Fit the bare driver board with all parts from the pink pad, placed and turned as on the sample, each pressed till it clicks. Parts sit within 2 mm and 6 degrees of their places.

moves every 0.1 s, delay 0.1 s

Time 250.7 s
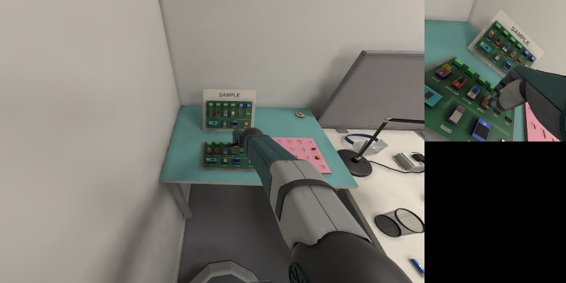C549 R526638355494600505508495600001t515534625i516557626m507544565e532551242 E583549

hold
hold
hold
Rt501505499i501496499
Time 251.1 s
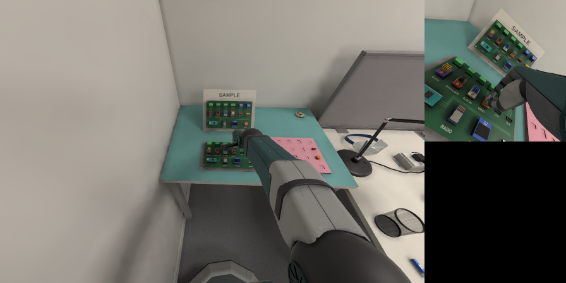C549 R526638355494600505508495600001t515534625i516557626m507544565e532552242 E583549

Rt499500500i500499500
Rt500498500i500502500
Rt500496500i499504500
Rt500494499i499508499m500500502
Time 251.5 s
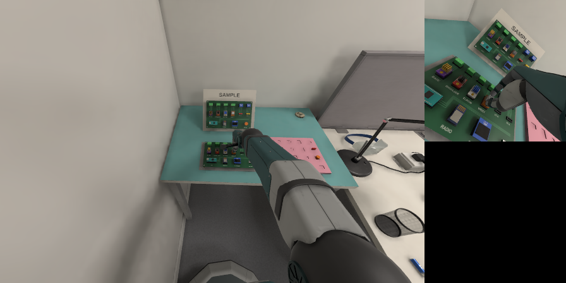C549 R526638355494600505508495600003t515533625i516558626m507544565e532552242 E583549

Rt500496499m500498504
Rt500499500i500504500m500500507
hold
R500497500t500501500i500499500
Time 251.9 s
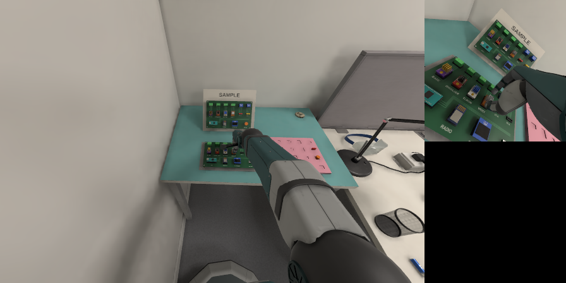C549 R526638355494600505508495600011t515528624i515565625m507543569e532552242 E583549

R500491500m499500502
R500489495499499499500m499500502
R499493487496498498500
R499498486496497498500m500500502
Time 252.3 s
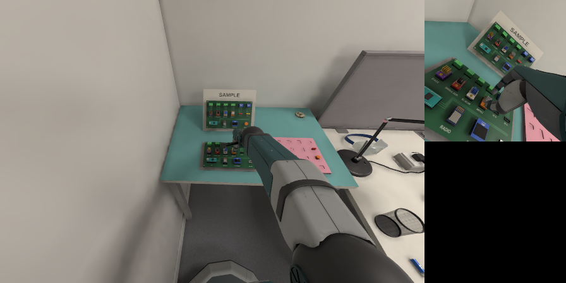C549 R526636354494600505507496600010t515529625i515565625m506543573e532551241 E583549

Rm500500501
R500500498499500500500
hold
hold
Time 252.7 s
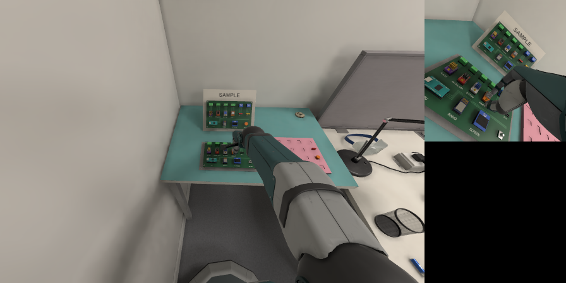C549 R526635351496600501505499600010t515529624i515565625m506543574e532549239 E583549

hold
R500503500
R501507499
R501512498
R500515497
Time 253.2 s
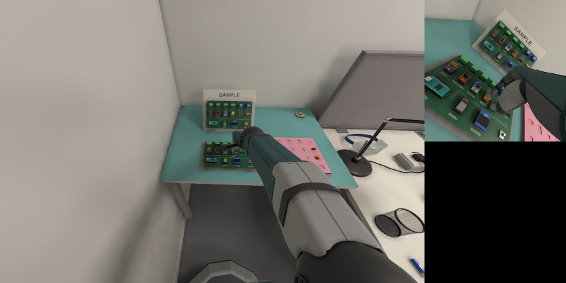C549 R526636351495600501505499600010t515529624i515564625m506543574e532550240 E583549

R500518497
R501519497
R501520496
R501518497
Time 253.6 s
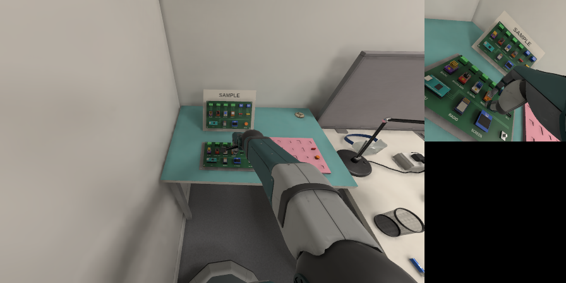C549 R526637352495600504505496600009t515529624i515564625m506543574e532550241 E583549

R501508498
R501497499i499501501
R501492500
R501489500
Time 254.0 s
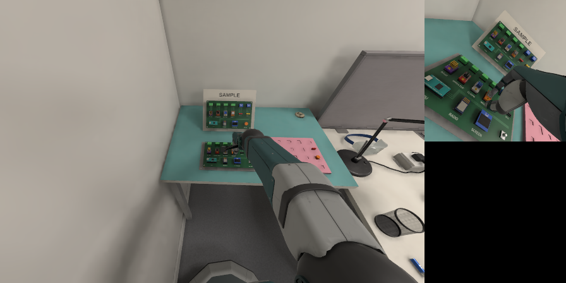C549 R526637351495600502505498600010t515529624i515564625m506543574e532549239 E583549

Ri500499500
hold
R500500500
hold
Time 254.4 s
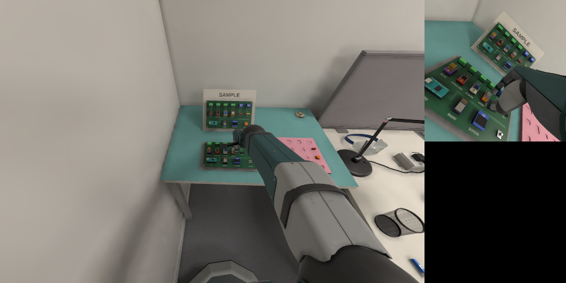C549 R526634351495600501505500600010t515529624i515564626m506543574e532549239 E583549

hold
B506500500
B517500500
B531500501
B543500501
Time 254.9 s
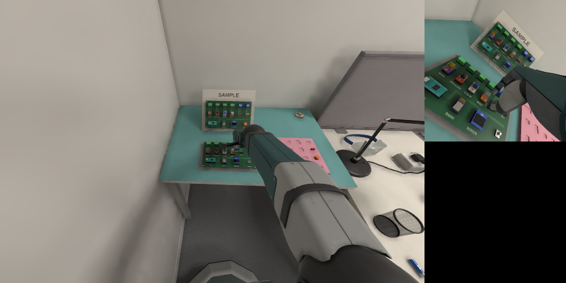C549 R527634351496600501505500600010t515529624i515564626m506543574e533549239 E583549

B552500501
B559500501
B564500501
B566500501
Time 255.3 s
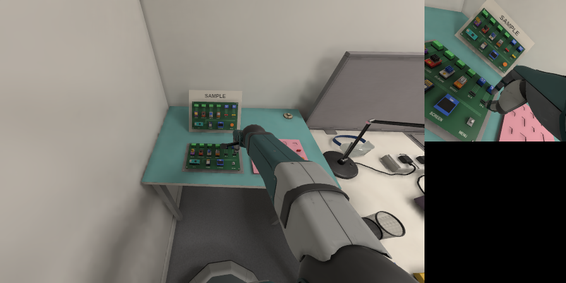C549 R527634351496600501505500600010t515529624i515564626m506543574e532549239 E583549

B565500501
B563500501
B557500501
B549500501
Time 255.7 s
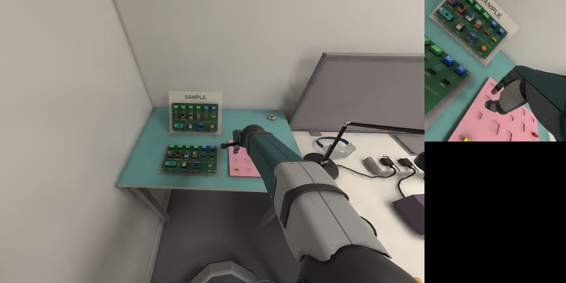C549 R526634351495600501505500600010t515529624i515564626m506543574e532549239 E583549

B539500501
B527500501
B514500500
hold
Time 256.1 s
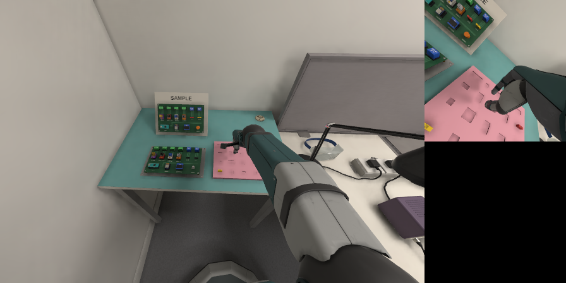C549 R526634351495600501505500600010t515529624i515564626m506543574e531549239 E583549

hold
hold
hold
R517500500500500498500t500502500i500498500
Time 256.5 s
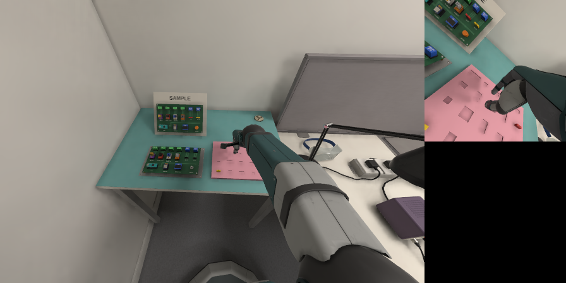C549 R526634351495600501505500600010t515529624i515564626m506543574e532549239 E583549

R534500500501501496500t501506499i501494499m500500499
R543500501501501495500t500501500i500498500m500501500
R543500501501501495500t500500501m500500501
R543500501501501495500t500499500m500500501
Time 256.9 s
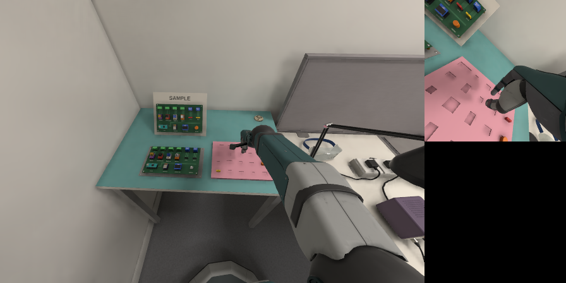C549 R537634351500600501506499600004t515533624i516560625m506544574e535549239 E583549

R543501500500501495500
R540506500500500495500
R534511500500499495500
R521513500
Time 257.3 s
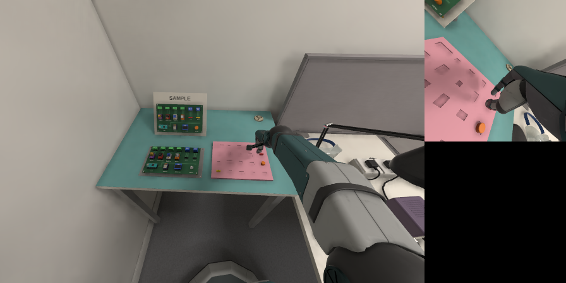C549 R555635351507600502506498600006t515532624i515562626m506543575e541550240 E583549

R508511500
R502507500
R501503499
hold
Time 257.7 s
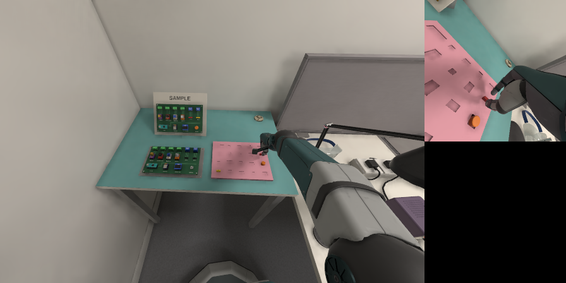C549 R560640351510600502506498600006t515532624i515562626m506543575e543552241 E583549

R500500500
hold
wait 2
R500506500
R499512500501500500500
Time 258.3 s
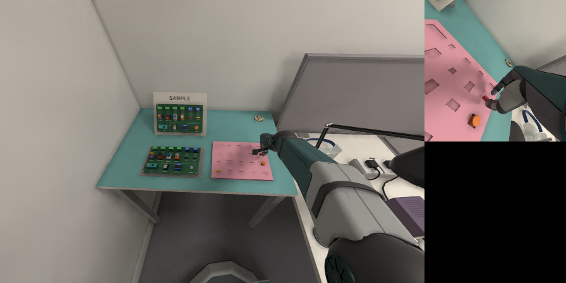C549 R560640351510600502506498600006t515532624i515562626m506543575e543552242 E583549

R499512500
R500507500
hold
R500500500
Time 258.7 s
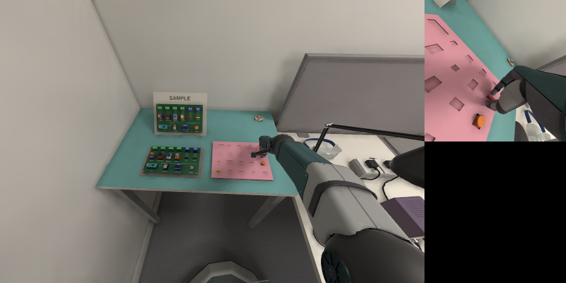C549 R560644351510599503506497600006t515532624i515562626m506543575e543553243 E583549

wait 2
Rt500504500i501494500
hold
Rt500504500i501494499
Rt500504500i501494499
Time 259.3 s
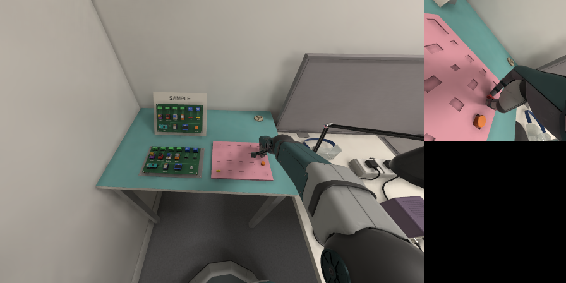C549 R560644351510599503506497600001t515534624i516558626m506543575e543553243 E583549

hold
Rt500499500i500499500
Rt500504499i500497499m500500499
Rt501506498i501495498m500500497
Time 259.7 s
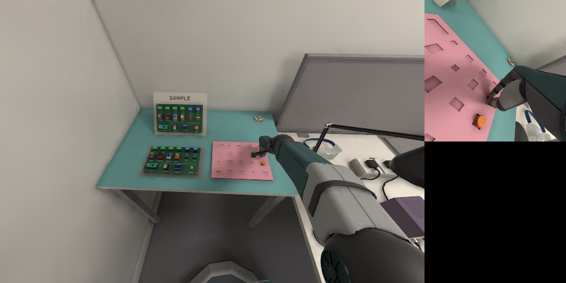C549 R560644351510599503506497600000t515536625i517554626m506543575e543553243 E583549

hold
R500497500t501507498i501494498m500500497
R500493500t500506498m500500497
R500487500m500500497
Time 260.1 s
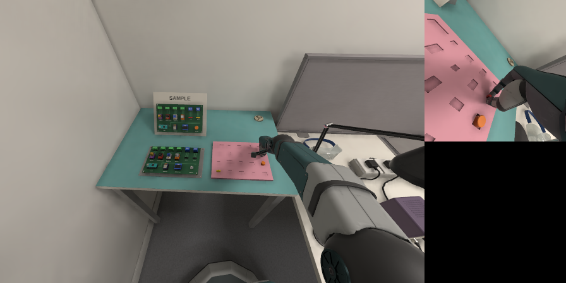C549 R560644351510599503506497600000t516537624i517554625m506544571e543553243 E583549

R497482500m500500497
R484479501501500502500
R469480503502501505500m500500497
R456488504502501506500
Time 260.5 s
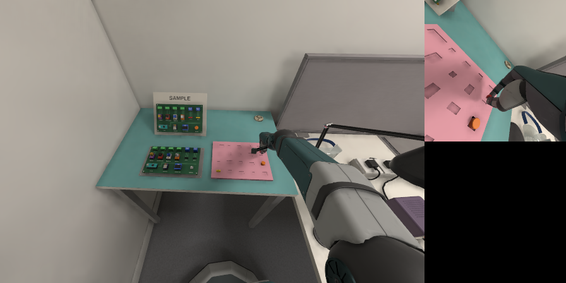C549 R557637351509600503506496600000t515537624i517554625m506544568e541551240 E583549

R451496505502500506500
R463500504501499504500m500501498
R480500502
R492500501500499500500
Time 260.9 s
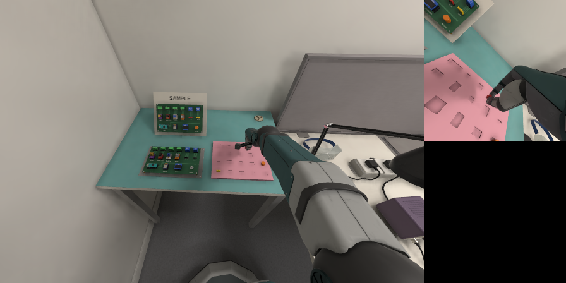C549 R540634354501600506506494600000t515537624i517554625m506544565e537550240 E583549

hold
hold
hold
hold
B494500500
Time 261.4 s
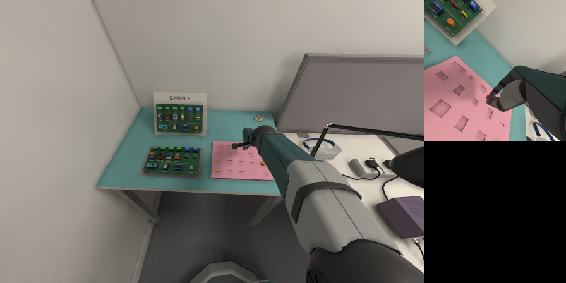C549 R538634354501600506505494600000t515537624i517554625m506545564e536550240 E583549

B483500501
R498499499 B469500501
B458500501
B448500500
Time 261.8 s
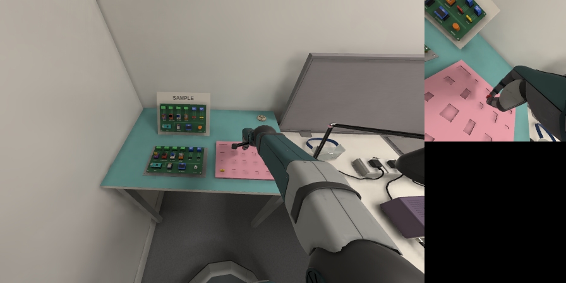C549 R538634354500600506505494600000t515537624i517554625m506545564e535550240 E583549

B441500500
B436500501
B434500501
B434500501
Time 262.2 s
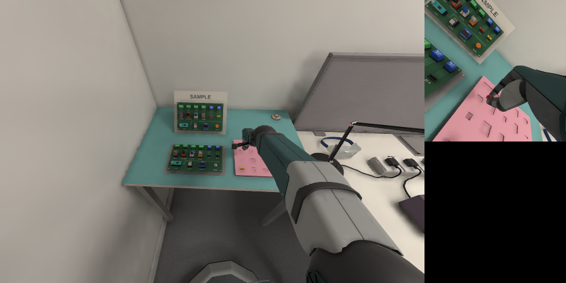C549 R538634354501600506505494600000t515537624i517554625m506545564e536550240 E583549

B438500501
B443500501
R501500500 B451500501
B461500500
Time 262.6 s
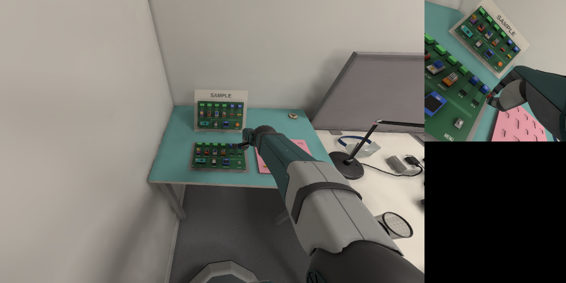C549 R538634354501600506505494600000t515537624i517554625m506545564e536550240 E583549

B473500500
Rt502506499 B486500500
hold
hold
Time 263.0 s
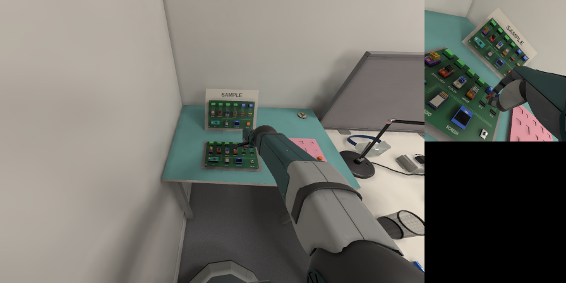C549 R538634354501600506505494600000t515537624i517554625m506545564e536550240 E583549

hold
hold
R502504500499501500500
R504508501498502501500
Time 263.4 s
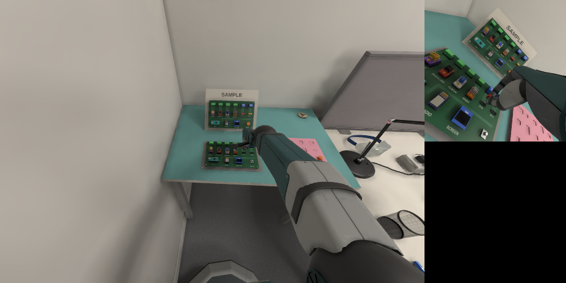C549 R538634354501600506505494600000t516537624i517554625m506545564e536550240 E583549

R503510501
R501510500
R500507499
R500503500
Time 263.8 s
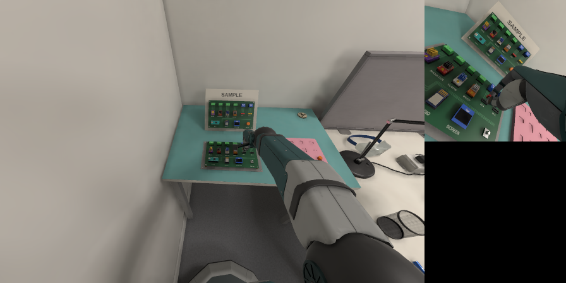C549 R539638354500600504507496600000t516537624i517554625m506545564e536551242 E583549

R500501500
hold
hold
hold
R501503500501500500500
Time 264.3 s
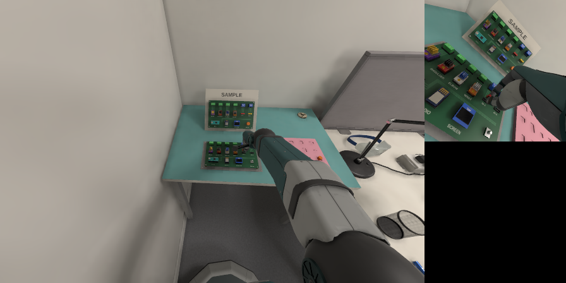C549 R539639354500600504507496600000t516537624i517554625m506545564e536552242 E583549

R501506500
R501507499
R501505499
hold
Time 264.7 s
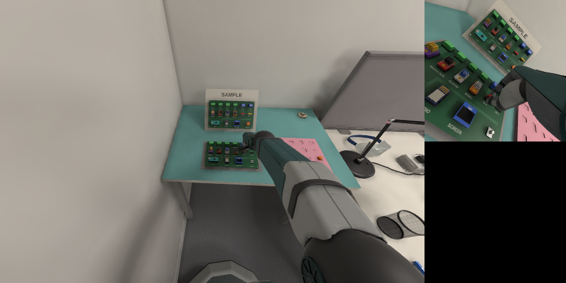C549 R539641354500600505507495600000t516537624i517554625m506545564e536552243 E583549

R500500500
hold
Rt500506498
Rt500504499i501496499
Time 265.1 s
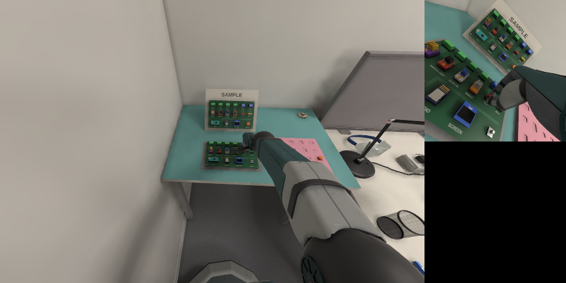C549 R539641354500600505507495600000t516537625i517554625m506545564e536552243 E583549

R500500500t500501500i500499500
Rt501499500i500501500
Rt500497500i499503500
Rt500495500i499505500
